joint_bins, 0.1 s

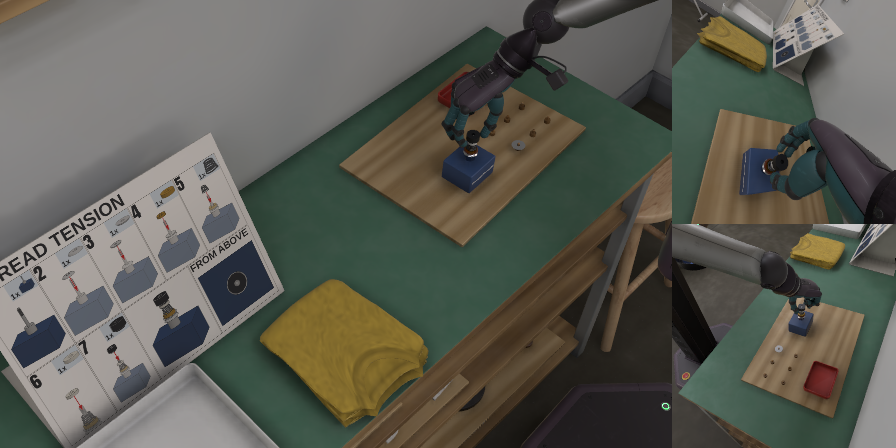R joints 51 76 58 95 139 -29 125, 550 19 111, 0 0 -100, 45 90 0, 30, tips 15 24 124, 24 69 125, 6 69 125, -10 40 66, -21 39 60. Torso joints 802. Base. Camera -57 991 1186, 45 -46 -76, -72 -69 0

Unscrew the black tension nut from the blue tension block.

128 128 128 128 128 128 128 74 128 130 128 128 126 128 128 126 128 128 128 128 128 128 128 128 128 128 128
